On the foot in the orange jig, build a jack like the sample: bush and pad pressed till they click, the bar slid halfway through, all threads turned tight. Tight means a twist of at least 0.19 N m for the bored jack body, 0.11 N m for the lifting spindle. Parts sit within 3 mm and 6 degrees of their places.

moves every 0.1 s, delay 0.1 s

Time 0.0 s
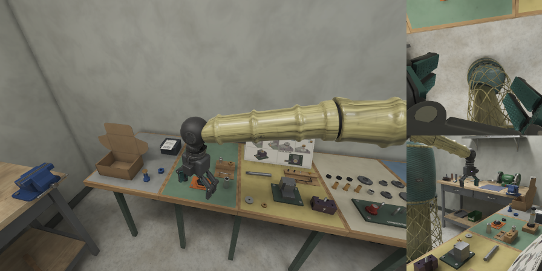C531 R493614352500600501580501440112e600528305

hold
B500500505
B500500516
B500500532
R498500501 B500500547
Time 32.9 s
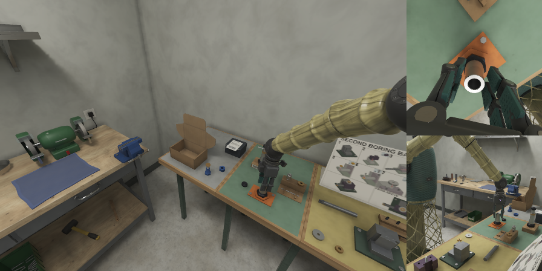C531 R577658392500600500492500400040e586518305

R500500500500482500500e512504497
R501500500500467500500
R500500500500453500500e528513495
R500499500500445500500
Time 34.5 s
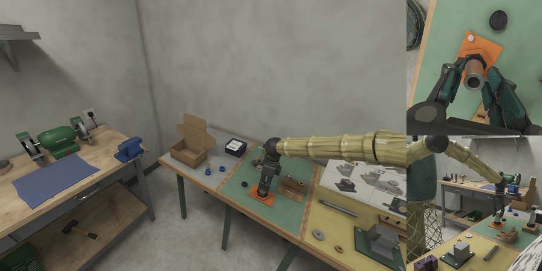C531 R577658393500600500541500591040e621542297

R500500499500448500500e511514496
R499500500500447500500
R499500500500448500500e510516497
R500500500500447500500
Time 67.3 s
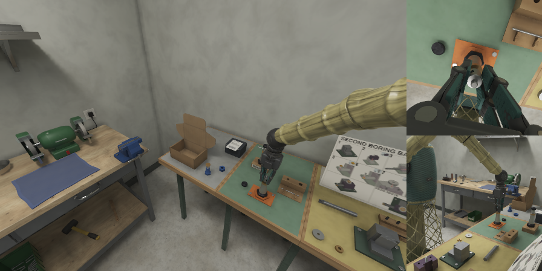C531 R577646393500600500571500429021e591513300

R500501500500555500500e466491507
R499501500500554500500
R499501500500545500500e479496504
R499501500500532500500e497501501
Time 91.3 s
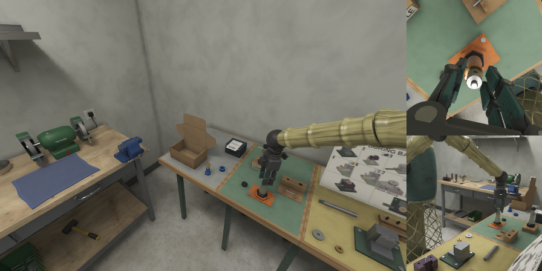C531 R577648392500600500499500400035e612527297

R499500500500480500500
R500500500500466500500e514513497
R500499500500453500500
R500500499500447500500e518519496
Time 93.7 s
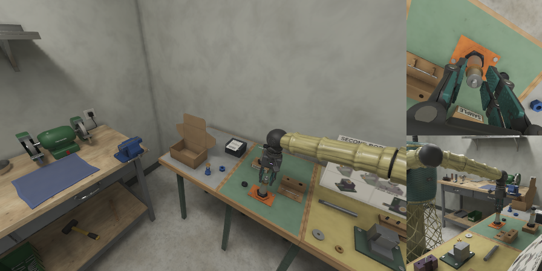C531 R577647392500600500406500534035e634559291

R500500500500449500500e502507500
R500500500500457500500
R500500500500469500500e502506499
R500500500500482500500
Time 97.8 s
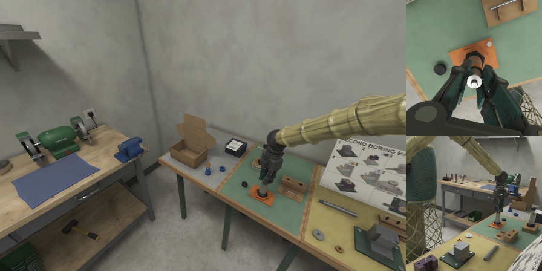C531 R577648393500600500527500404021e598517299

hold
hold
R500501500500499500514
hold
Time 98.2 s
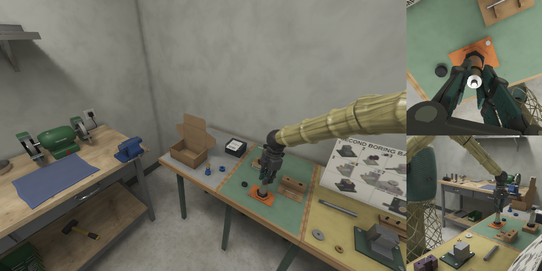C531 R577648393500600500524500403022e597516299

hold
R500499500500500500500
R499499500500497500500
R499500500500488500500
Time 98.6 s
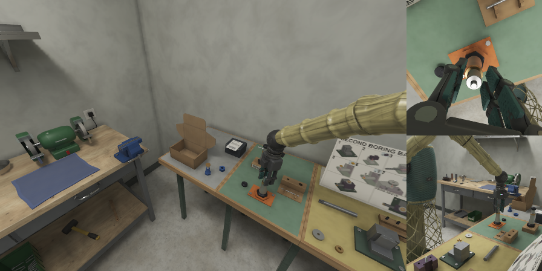C531 R577648392500600500524500403035e597517299

R500500500500476500500e515509497
R500500500500461500500
R501500499500451500500e526516495
R500500499500447500500
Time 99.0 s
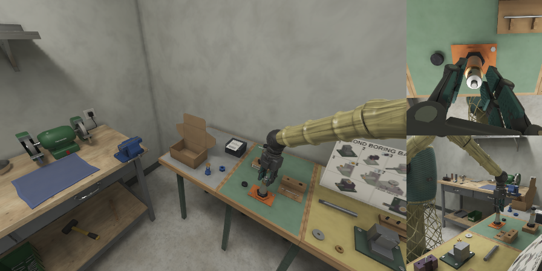C531 R577648392500600500565500424035e603520298

R500499500500446500500e525519495
R499500500500446500500
R500500500500446500500e521521496
R500500500500445500500
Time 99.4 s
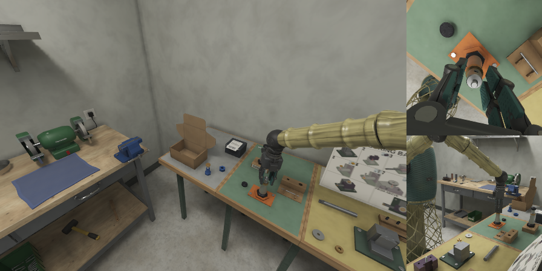C531 R577648392500600500600500496035e614528296

R499500500500446500500e517520497
R499500500500446500500
R500501500500446500500e514518497
R500500500500447500500
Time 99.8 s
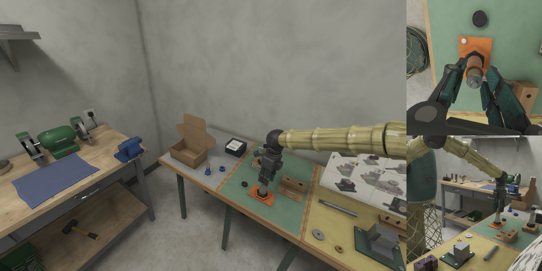C531 R577648392500600500571500570035e621536294

R499500500500447500500e511515497
R499499500500448500500e511516497
R500500499500448500500
R500500500500449500500e508513498
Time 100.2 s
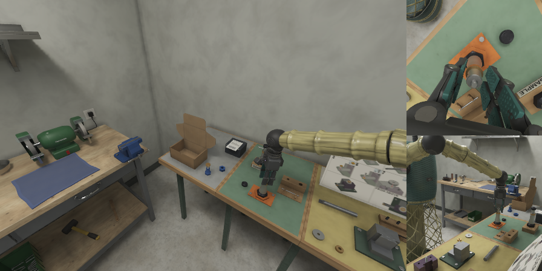C531 R577647392500600500499500600035e626543293

R500500500500449500500e509516498
R500500500500448500500
R500500500500448500500e506513499
R499499500500449500500
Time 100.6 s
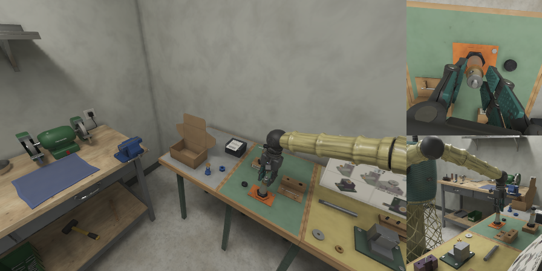C531 R577648392500600500428500570035e630549292

R499500500500448500500e505512499
R499500500500448500500
R500500500500449500500e506513498
R500500500500456500500
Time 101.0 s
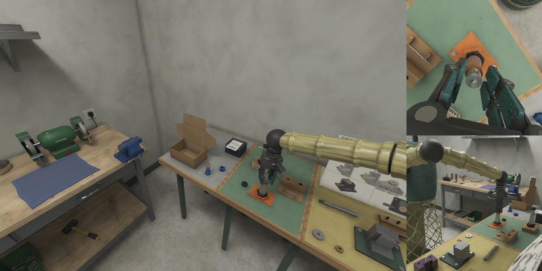C531 R577647392500600500400500498035e632554292

R500501499500468500500
R500499500500481500500
R499499500500492500500
hold
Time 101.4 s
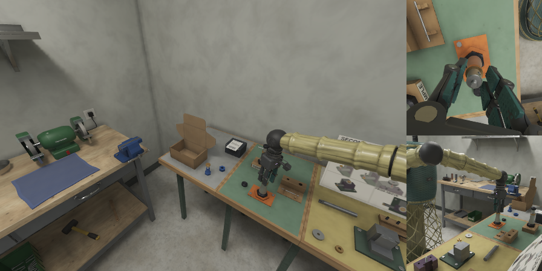C531 R578648392500600500409500458035e633557291

hold
R500500500500500500465
hold
hold
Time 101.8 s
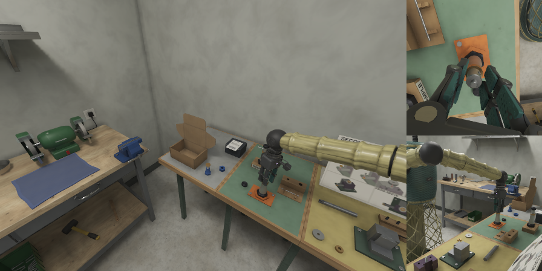C531 R577648392500600500410500457022e633557291

hold
hold
R500500500500507500500e500500500
R500500500500517500500
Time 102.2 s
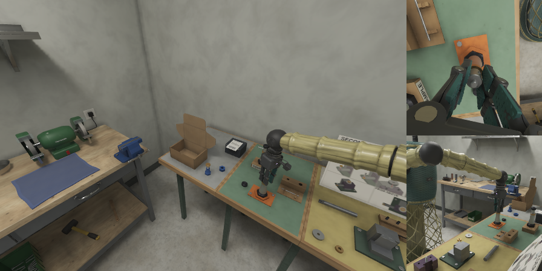C531 R577648392500600500409500458021e633557291

R499500500500530500500
R499500500500543500500
R500500500500550500500
R500500500500551500500e493486502
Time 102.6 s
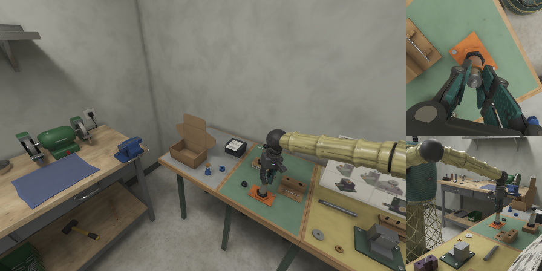C531 R577648393500600500400500509021e632553292

R500500500500551500500e494489502
R500500500500552500500
R500501500500553500500e492487503
R500501500500554500500
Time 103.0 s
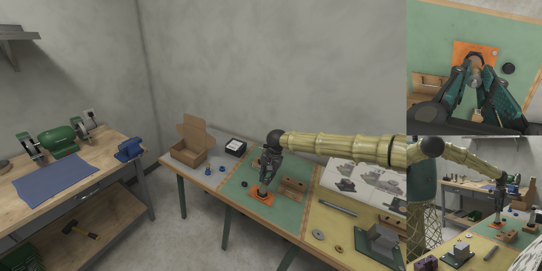C531 R577648393500600500436500577021e628547293

R500501500500553500500e491487503
R500501500500553500500
R500501500500553500500e490486503
R500501500500553500500
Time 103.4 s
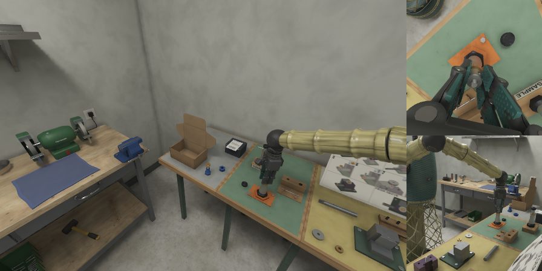C531 R577648393500600500511500599021e624540294

R500501500500553500500e487484503
R500501500500553500500
R500501500500553500500e485484504
R500501500499554500500
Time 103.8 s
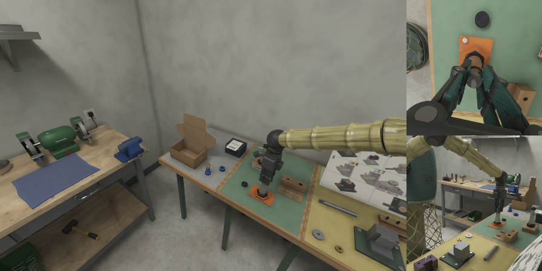C531 R577648393500600501579500561021e619533295

R500501500499556500500e480483505
R500502500500555499500
R500502500500556500500e477482505
R500502500500556500500
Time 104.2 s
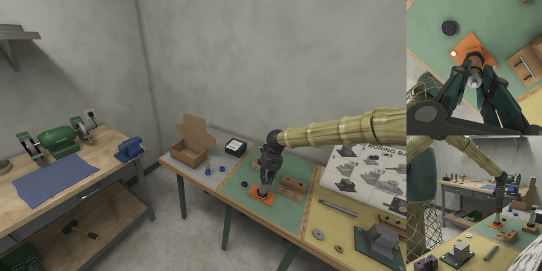C531 R577648393500600501598500482021e610525297

R500502500499556500500e473483506
R499502500499556500500
R499502500500556500500e470485506
R500502500500555499500
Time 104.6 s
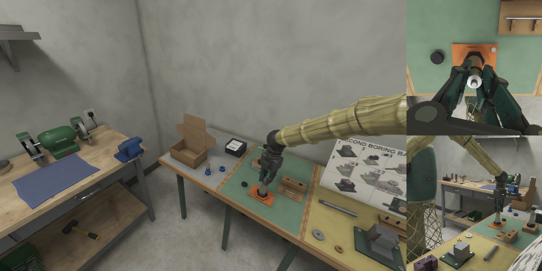C531 R577648393500600500551500414021e598517300

R500502500500555500500e468488507
R499502500500555500500
R499502500500555499500e465491507
R500502500500546499500
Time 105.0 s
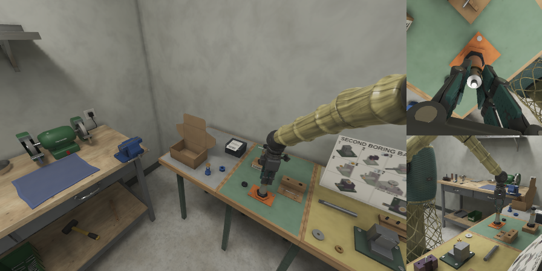C531 R577648393500600500472500404021e585512302

R500502500500533500500e483498504
R500501500500518500500
R500501500500507500500
R500501500500503500500
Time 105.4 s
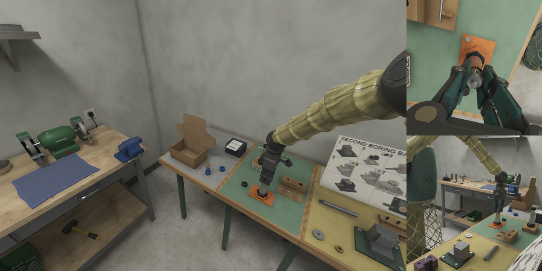C531 R577648392500600500436500423021e577510303

hold
R500501500500500500531
hold
hold
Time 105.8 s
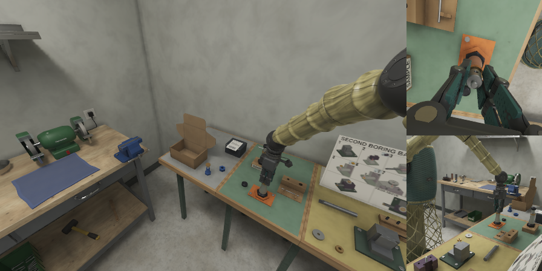C531 R577649392500600500434500425031e576510303

R499500500
hold
R499495500500499500500
R500488500500498500500
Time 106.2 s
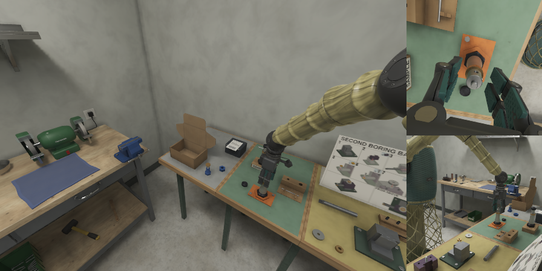C531 R577649392500600500435500424052e576510304

R500480500500494500500e507490492
R499474500500490500500e510489489
R490480508500483500500
R476491519500476500500
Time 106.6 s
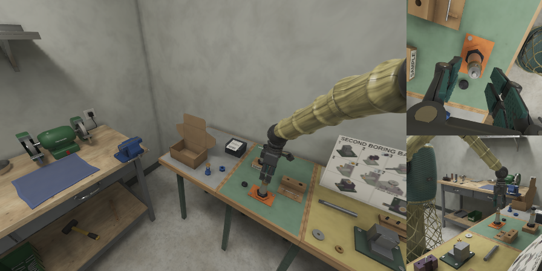C531 R576639393500600501444501417052e578506300

R469507525499471500500
R469521526499467500500
R473532522500466500500e504538522
R478538518501466500500
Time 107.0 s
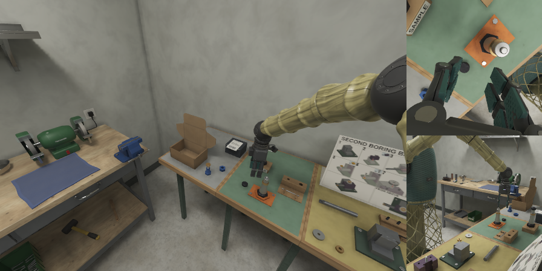C531 R564644403500600499487499401052e578514306

R485540513501470501500
R490540508501476501500
R493533504501484500500
R497521501501491500500
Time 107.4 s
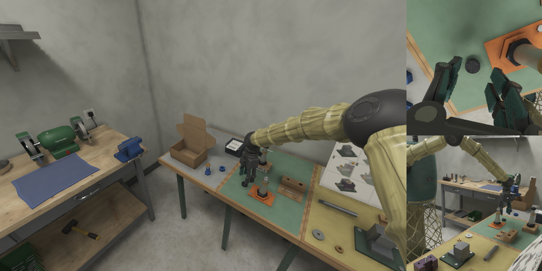C531 R558662408500600500528500404052e580531314

R499509499500496500500
hold
R500500500
R501500500
hold
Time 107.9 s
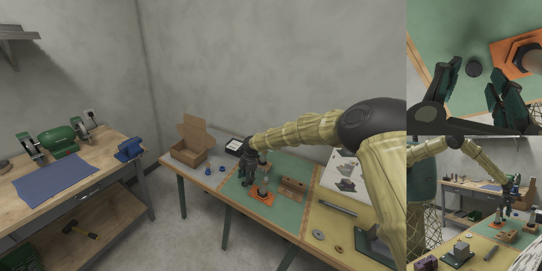C531 R557665409500600500534500406052e580535315

hold
R500504501
R501509502e502508502
R501514501e503511503
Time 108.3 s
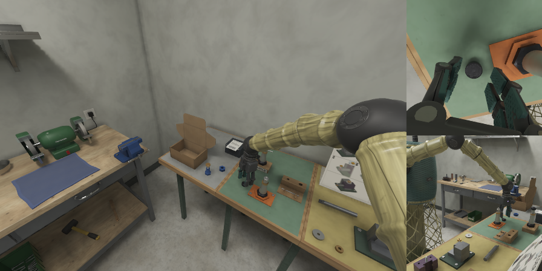C531 R558667409500600500533500406052e580536316

R500516500e507514503
R499514500e508514502
R500509500e508511501
R500505500e505505499
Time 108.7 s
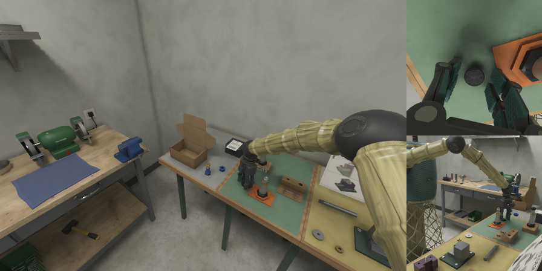C531 R558673409500600500533500406052e582542317

Re502501499
hold
hold
R500500500500501500460
R500500500500501500460
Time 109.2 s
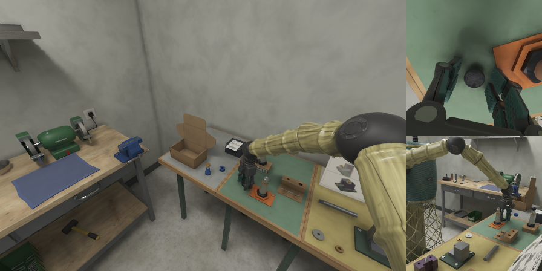C531 R558673409500600500533500406052e584543317

R500500500501500500460
R500501500500499500468
R500501500500500500500
hold
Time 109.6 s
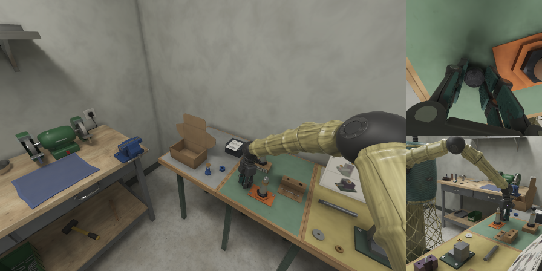C531 R558673409500600500533500406031e584543317

R500497500500499500500
R500490500500498500500
R501476499500493500500
R502461498500483500500e512478488
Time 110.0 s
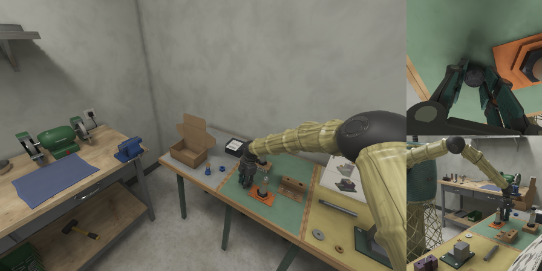C531 R558672409500600500534500406031e584541316

R505451495500474500500e521475483
R509449491500467500500e526475480
R515451487500463500500
R521455482499462501500
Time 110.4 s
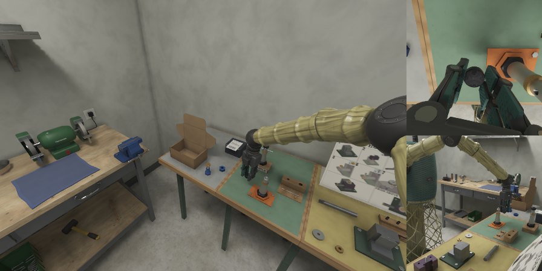C531 R561650406501600501571500429031e594528307

R527462477499464501500
R532473473499468500500e541487470
R529486475499476500500
R520498482499486500500
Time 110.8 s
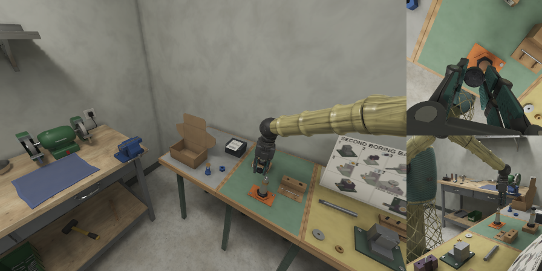C531 R573635396500600501596500472031e610521295

R510503490499493500500
R503502497
hold
hold
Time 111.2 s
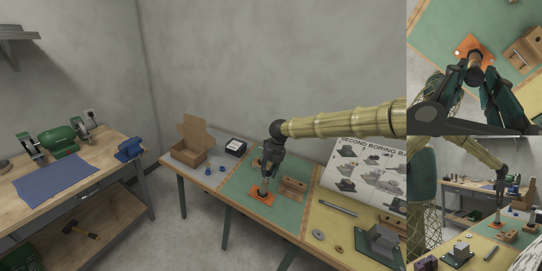C531 R577636392500600500598500482031e613521292

hold
hold
R500504500
R500509500
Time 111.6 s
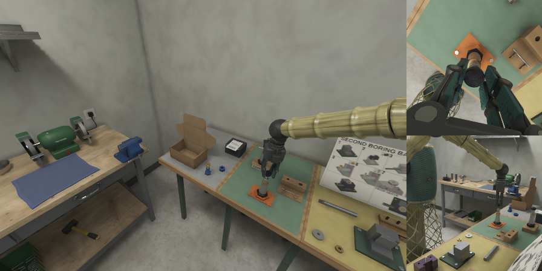C531 R577636392500600500598500482031e613521293

R499513501
R499514501
R499513500e501508504
R499511500e502507503
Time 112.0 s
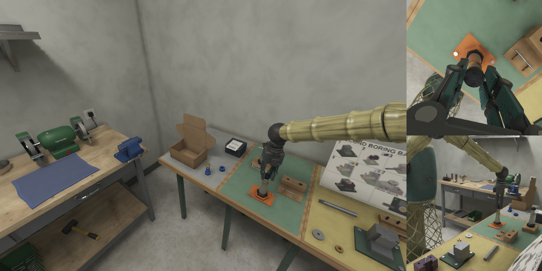C531 R577641393500600500598500482031e613524294

R499514500e501508504
R499516500e500508504
R499517500e500507503
Re501508503
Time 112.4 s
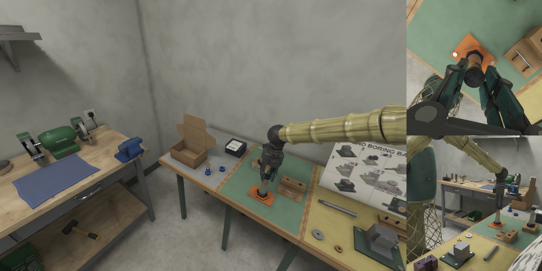C531 R577642393500600501598500482031e613525296

hold
hold
R499511500500501500500
R499507500
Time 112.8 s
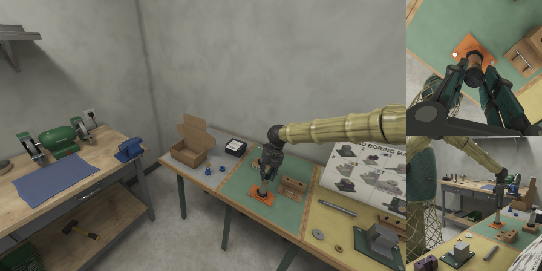C531 R577642393500600501598500482031e613525296

R499502501
R500498500
R500497500
hold
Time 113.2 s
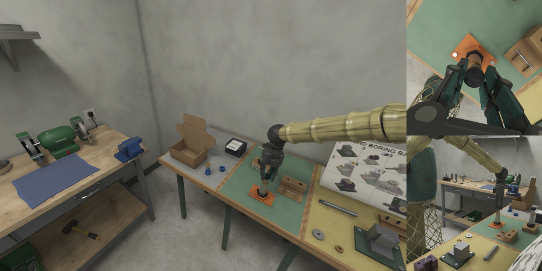C531 R577641392500600501598500481031e613523294

hold
R499498500500500500510
hold
R500498500
